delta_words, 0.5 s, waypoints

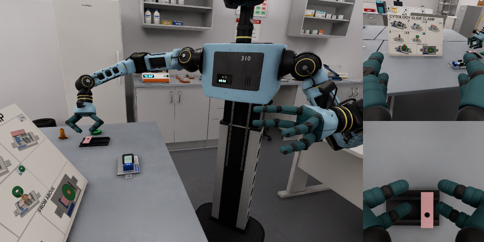R -398 342 801, 9 90 -43, -98 1 -20, 35, tips 19 -26 110, 19 25 110, -19 26 110, -19 -26 110. L 203 152 422, -99 12 -8, -9 -7 99, 112, tips 19 66 131, 19 -66 131, -19 -66 131, -19 66 131. Base. Camera 1256, 1 32 95, 100 -3 0

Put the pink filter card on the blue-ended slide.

R left 8 down 39 away 4 tipaway 1 cw 1 tipleft 1t500500500i500500500m500500500r500501500 L right 0 tipaway 0 B500500500
